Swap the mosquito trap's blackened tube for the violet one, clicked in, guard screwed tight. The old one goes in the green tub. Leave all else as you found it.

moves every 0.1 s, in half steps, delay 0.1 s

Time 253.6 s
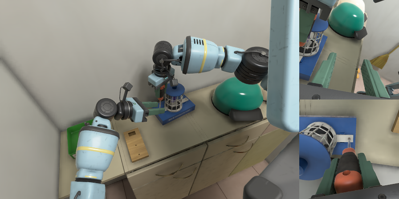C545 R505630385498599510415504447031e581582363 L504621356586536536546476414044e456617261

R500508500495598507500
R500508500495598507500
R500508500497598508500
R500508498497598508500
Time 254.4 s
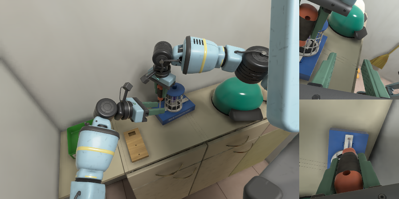C545 R505630385498599510433491574031e581581362 L504621356586536536546476414044e456617261

hold
R500508500498502500500
R500508500498508500500
R500508500498532502500
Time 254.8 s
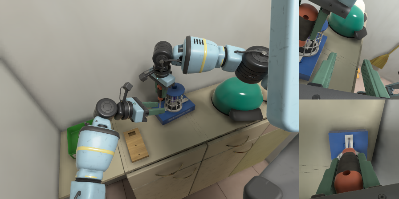C545 R505630385498599510437491577031e581581362 L504621356586536536546476414044e456617261

R500508500497560506500
R500508500497574506500
R498508500495576505500
R498508500497578506500
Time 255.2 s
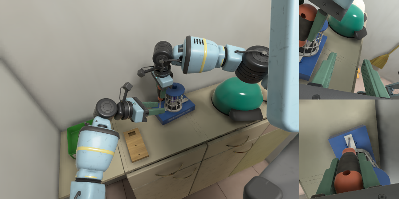C545 R505630385498599510469490595031e581581362 L504621356586536536546476414044e456617261

R500508498497578508500e502494502
R500508500497576508500e502494500
R500508500495572505500
R498508500497546504500
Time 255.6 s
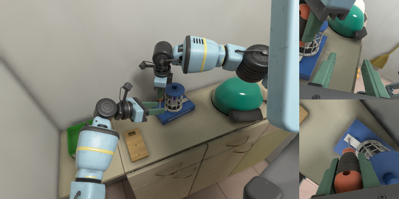C545 R505630385498599510532491594031e581580362 L504621356586536536546476414044e456617261

hold
hold
hold
R500508500497540504500
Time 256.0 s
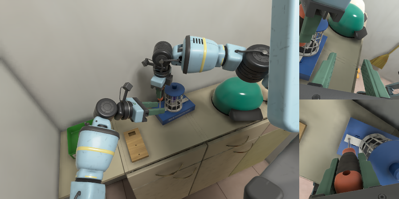C545 R505630385498599510544492589031e581580362 L504621356586536536546476414044e456617261

R498508500495578507500
R498508500495592507500
R498508500497594508500
R500508500496596510500
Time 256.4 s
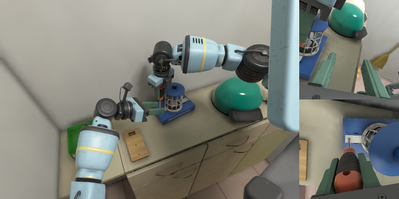C545 R505630385499599510584496554031e580579361 L504621356586536536546476414044e456617261

R500508500496590510500
R500508500497558506500
hold
hold
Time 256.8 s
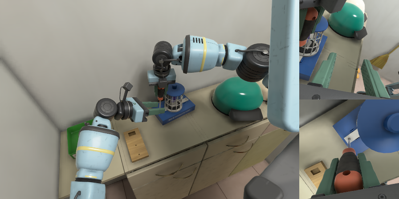C545 R505630385498599510600501508031e581579361 L504621356586536536546476414044e456617261

hold
R498504500498502500500
R500500500498496500500
R503490496500484498500
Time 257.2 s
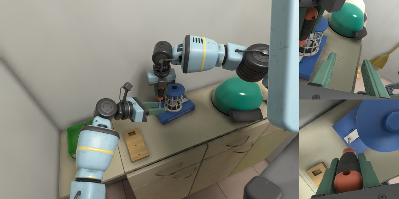C545 R505630385498600510600501509031e581579361 L504621356586536536546476414044e456617261

R507480493500470498500
R519476483501450496500
R533476475503432494500
R542476467503414492500
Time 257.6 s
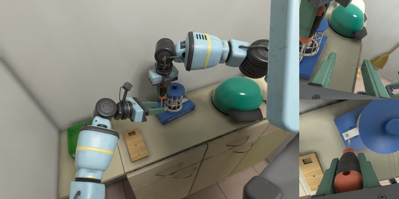C545 R509626382498599510590497544031e586575365 L504621356586536536546476414044e456617261

R547478461504404490500e555470525
R551480460502400490500
R553480464502398490500
R553482472501398492500
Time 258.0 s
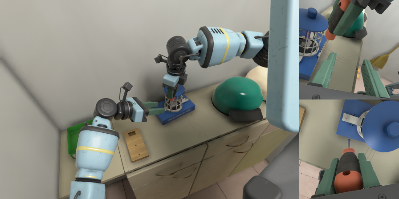C545 R520621374498599510534491593031e598570371 L504621356586536536546476414044e456617261

R554486483503398492500
R556490495504398490500
R558492506504398490500
R558494518504396490500
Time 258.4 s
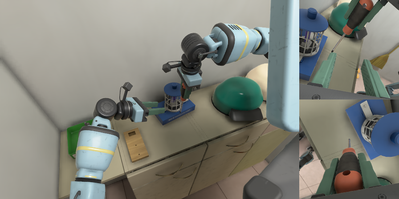C545 R532619372498599510458490590031e610571376 L504621356586536536546476414044e456617261

R556498530504396490500e552510519
R546502538502398490500e544514516
R535504544504400490500e535514512
R522506550504402490500
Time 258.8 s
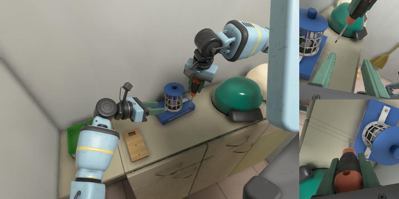C545 R543619380498600510406494534031e621574380 L504621356586536536546476414044e456617261

R511510553504404490500
R503510557503406492500
R498510560505408493500
R496512558505410493500
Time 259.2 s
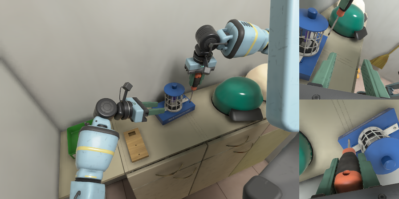C545 R544621391498600509404501473031e622577381 L504621356586536536546476414044e456617261

R495514554505414493500
R494516548503428492500e490508498
R496518538503442494500e492506499
R498512526503456496500
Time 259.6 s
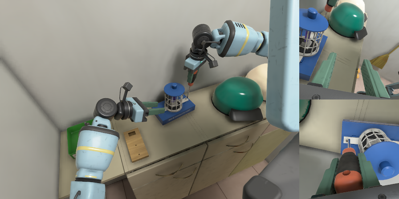C545 R543625403498600510439507421031e619581382 L504621356586536536546476414044e456617261

R499506516502472498500
R499500508500486498500
R499498504
hold
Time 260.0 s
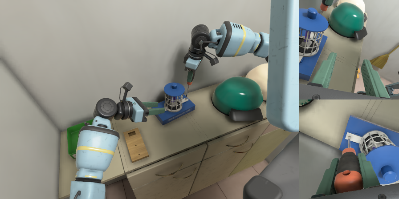C545 R543625406498600510451508413031e618581381 L504621356586536536546476414044e456617261

hold
R500502498
R500508498
R500514498
R500516500
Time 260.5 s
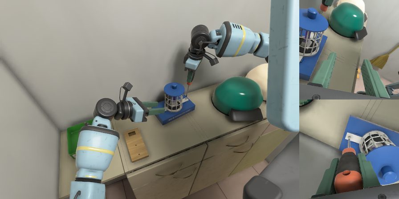C545 R543626406498600510451508413031e618582382 L504621356586536536546476414044e456617261

R500514500
R500510500
R500508498500506502500
R500506498499542504500
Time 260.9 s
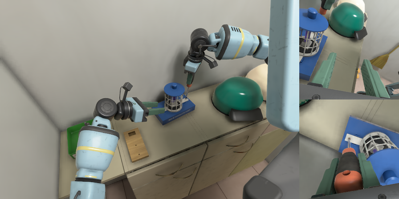C545 R543629406498600510450508413031e618583382 L504621356586536536546476414044e456617261

R500506500497582508500
R500506500494600509500
R500506500494604509500
R500506500496604510500
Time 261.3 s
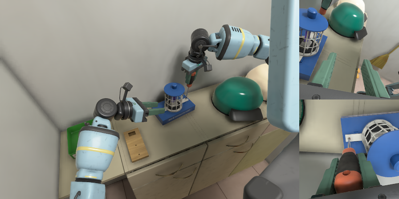C545 R543629405498599510414503449031e619583382 L504621356586536536546476414044e456617261

R498506500496604510500e498496500
R498506500496604510500
R500506500496604510500
R500506500496604510500
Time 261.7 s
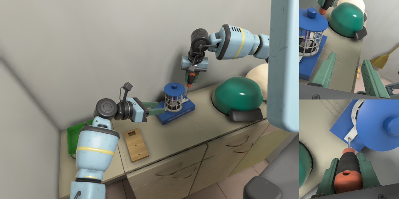C545 R543629405498599510406495534031e618582382 L504621356586536536546476414044e456617261

R500506500494604509500
R500506500496604510500e502494498
R498506500496604510500
R498506500496604510500
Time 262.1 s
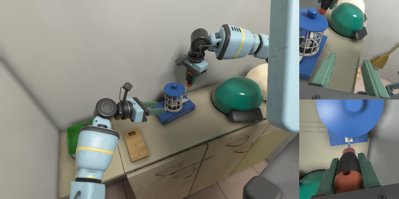C545 R543629405498599510449490586031e618582382 L504621356586536536546476414044e456617261

R498504500496604510500
R500504500496602512500
R500504500496594510500
R498500500497554506500
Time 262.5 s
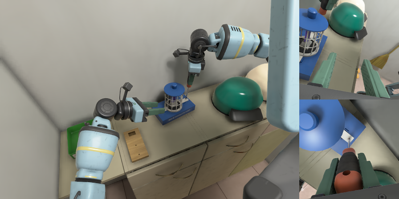C545 R543629405498599510534491594031e618581382 L504621356586536536546476414044e456617261

R498494500500506500500
R498494500501458496500
R500494500501424494500
R502498498503408492500e502498500
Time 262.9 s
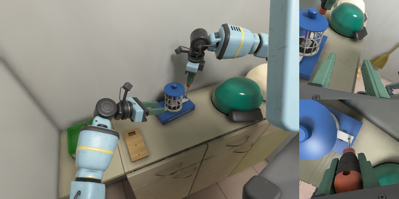C545 R542629405499599510534491593031e618581382 L504621356586536536546476414044e456617261

R502500500503402492500
R500500500504398490500
R500500500504398490500
R500498500504398490500
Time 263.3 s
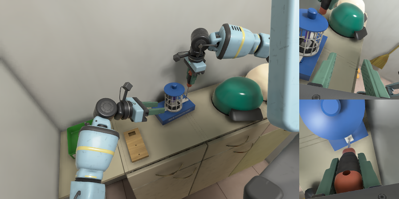C545 R543629405498599510453490588031e618582382 L504621356586536536546476414044e456617261

R500500500504398490500
R500500500504398490500
R500498500504398490500e500496500
R500498500504398490500
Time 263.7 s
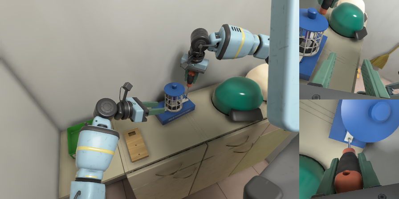C545 R543629405498599510408495539031e618583382 L504621356586536536546476414044e456617261

R500498500504398490500
R500498500504396490500
R500500500504396490500
R500500500504398490500
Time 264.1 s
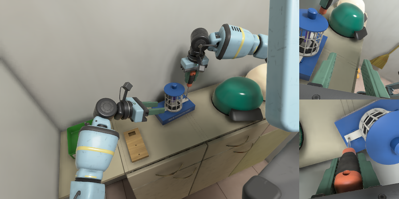C545 R543629405498599510407502462031e618583382 L504621356586536536546476414044e456617261

R500500500504406490500
R500504500501440494500
R500508500500486498500
R500508500499540504500e500498500
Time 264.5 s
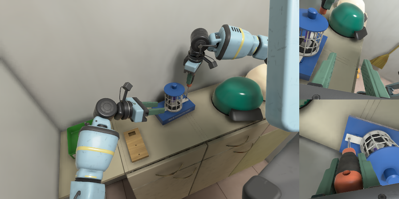C545 R543629406498600510449508414031e618584382 L504621356586536536546476414044e456617261

R500504500497582508500e502494498
R500504500496600510500
R500504500496604510500
R500504500496604510500
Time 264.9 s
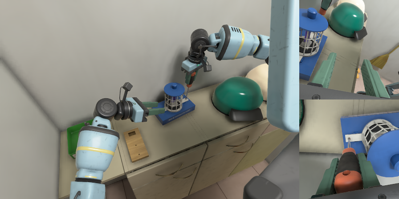C545 R543629405498599510409503458031e618583382 L504621356586536536546476414044e456617261

R500504500496602510500
R500504500496602510500
R500504500496604510500
R500504500496604510500e502492498
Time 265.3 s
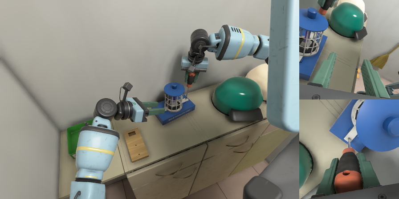C545 R543629405498599510403496525031e618583382 L504621356586536536546476414044e456617261

R500504500496604510500
R500504500496602510500
R500504500496602510500
R500504500496604512500
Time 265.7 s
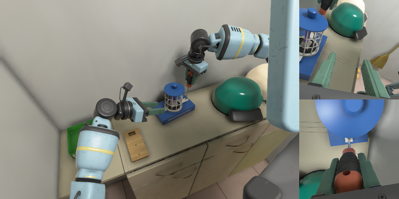C545 R543629405499599511450490586031e618582382 L504621356586536536546476414044e456617261

R500504500496604512500
R498504500494602509500
R498504500494594509500
R498500500497554506500
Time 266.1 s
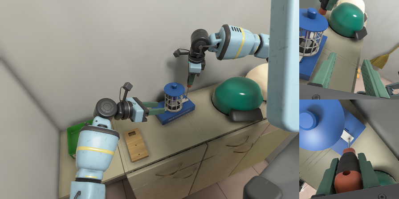C545 R543630405498599510525491596031e618582382 L504621356586536536546476414044e456617261

R500494500500506502500
R500494500501460496500e500492498
R500494500503426494500
R500498500503408492500
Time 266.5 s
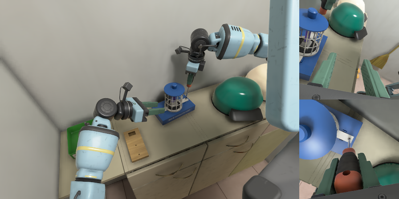C545 R543629405498600510528491596031e618581382 L504621356586536536546476414044e456617261

R500500500504400490500
R500500500504398490500
R500498500504398490500
R500498500504398490500
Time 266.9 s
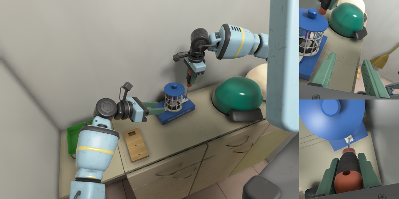C545 R543629405498599510454490588031e618582382 L504621356586536536546476414044e456617261

R500500500504396490500
R500500500504398490500e498498500
R500500500504398490500
R500498500504398490500
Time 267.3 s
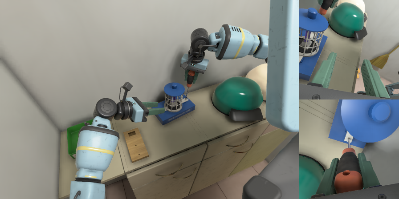C545 R543629405498599510405495529031e618582382 L504621356586536536546476414044e456617261

R500500500504398490500
R500498500504398490500
R500500500504396490500
R500500500504398490500
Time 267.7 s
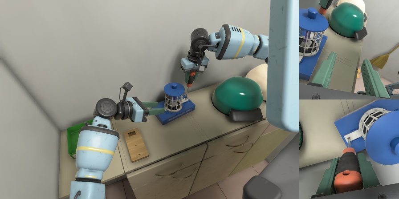C545 R542629405498599510411503454031e618584382 L504621356586536536546476414044e456617261

R500500500504406490500e502496498
R500504500501440494500
R500508498500478498500
hold
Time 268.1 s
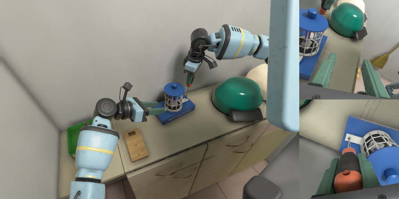C545 R543629406498600510450508414031e618583382 L504621356586536536546476414044e456617261

R500504500
hold
hold
R500504500497544504500
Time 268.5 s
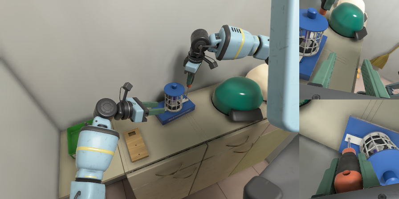C545 R543630405498599510450508414031e618583382 L504621356586536536546476414044e456617261

R500504500497588508500
R500504500496602510500
R500504500496604510500
R500504500496604510500
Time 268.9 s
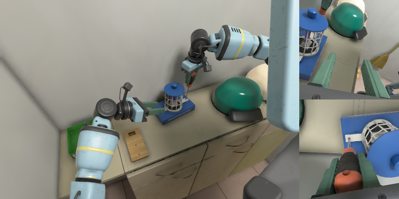C545 R543630405498599510409503458031e618583382 L504621356586536536546476414044e456617261

R500504500496604510500
R500504500496606510500e504496499
R500504500496606512500
R500504500496604510500
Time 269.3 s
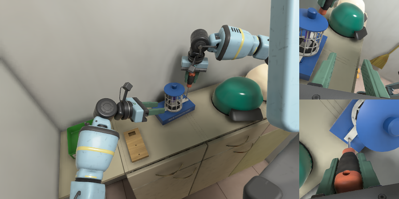C545 R543630405498599510403496524031e618583382 L504621356586536536546476414044e456617261

R500504500494604509500
R500504500494606509500
R500504500496606510500
R500504500496604510500e502494498
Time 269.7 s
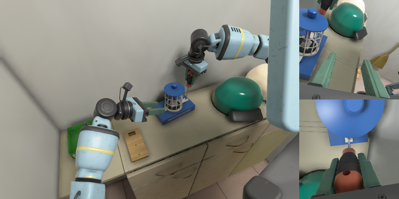C545 R543630405499599510458490590031e618583382 L504621356586536536546476414044e456617261

R500504500496604510500
R500504500496606510500
R498504500496596510500
R500500500497554506500
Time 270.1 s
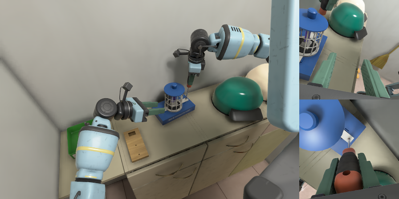C545 R543630405499599510534491594031e618582382 L504621356586536536546476414044e456617261

R500494500500506502500
R500494500501460496500
R500494500503426492500
R500498498503406492500
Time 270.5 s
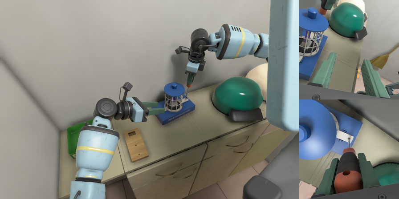C545 R543629405498599510528491596031e618582382 L504621356586536536546476414044e456617261

R500500500503400492500e502498500
R500500502504400490500
R500498500504398490500
R500500498504398490500
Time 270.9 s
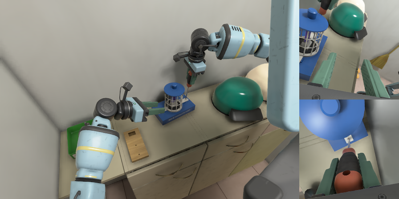C545 R543629406498599510462490592031e618582382 L504621356586536536546476414044e456616261

R500500500504396490500
R500498500504398490500
R500498500504398490500
R500500500504396490500
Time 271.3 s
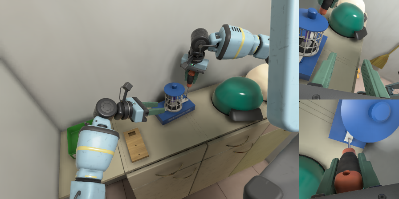C545 R543629405498599510405495530031e618583382 L504621356586536536546476414044e456617261

R500500500504398490500
R500500500504398490500e500496500
R500500500504398490500
R500498500504396490500
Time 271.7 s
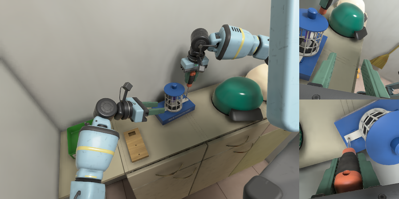C545 R543629405498600510411503454031e618583382 L504621356586536536546476414044e456617261

R500498500504404490500
R500506500503440494500
R500510500500488498500
R500506500497540504500
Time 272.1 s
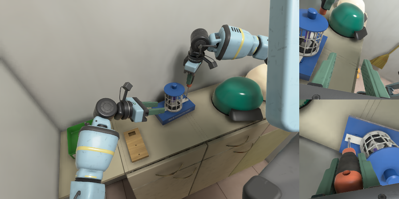C545 R543629405498599510449508414031e618584382 L504621356586536536546476414044e456617261

R500504500497582508500
R500504500496600510500
R500504500496604510500e504496499
R500504500496604510500
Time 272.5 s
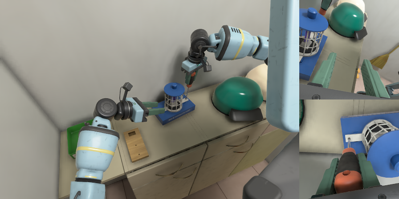C545 R543630405498599510409503458031e618584382 L504621356586536536546476414044e456617261

R500504500496604510500
R500504500496604510500
R500504500496604510500
R500504500496604512500
